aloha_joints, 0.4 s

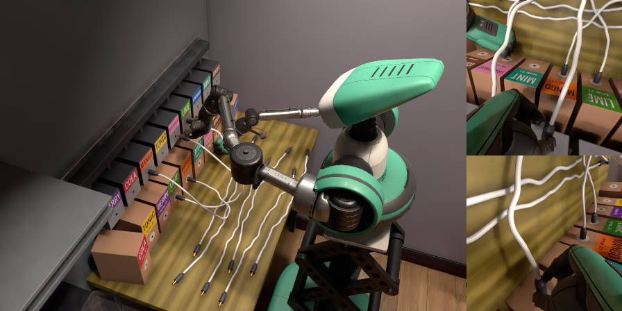R joints 34 47 -40 90 63 -43 -92, 597 -246 61, 74 -21 -64, -1 95 -32, 3, tips 16 34 124, 15 61 125, 7 45 62, -10 43 56, -22 42 51. L joints 94 -7 -85 53 54 -84 -66, 632 -50 271, 70 57 -43, 7 55 84, 4, tips 16 -34 124, 15 -60 125, 6 -45 63, -10 -44 56, -22 -42 51. Torso joints 274. Base. Camera 45 981 1264, 27 -68 -68, -93 -36 0
[1.639, -0.122, -1.477, 0.930, 0.951, -1.471, -1.149, 0.04, 0.016, -0.034, 0.124, 0.015, -0.060, 0.125, 0.006, -0.045, 0.063, -0.010, -0.044, 0.056, -0.022, -0.042, 0.051, 0.597, 0.828, -0.694, 1.579, 1.093, -0.754, -1.610, 0.04, 0.016, 0.034, 0.124, 0.015, 0.061, 0.125, 0.007, 0.045, 0.062, -0.010, 0.043, 0.056, -0.022, 0.042, 0.051, 0.274, 0.000, 0.000, 0.000]

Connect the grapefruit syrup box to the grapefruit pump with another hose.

[1.635, -0.131, -1.475, 0.897, 0.954, -1.461, -1.168, 0.00, 0.017, -0.053, 0.117, 0.019, -0.040, 0.118, 0.007, -0.045, 0.062, -0.010, -0.044, 0.056, -0.021, -0.042, 0.051, 0.620, 0.795, -0.705, 1.526, 1.098, -0.750, -1.639, 0.00, 0.017, 0.054, 0.118, 0.018, 0.042, 0.118, 0.006, 0.046, 0.062, -0.011, 0.044, 0.056, -0.022, 0.042, 0.051, 0.274, 0.000, 0.000, 0.000]
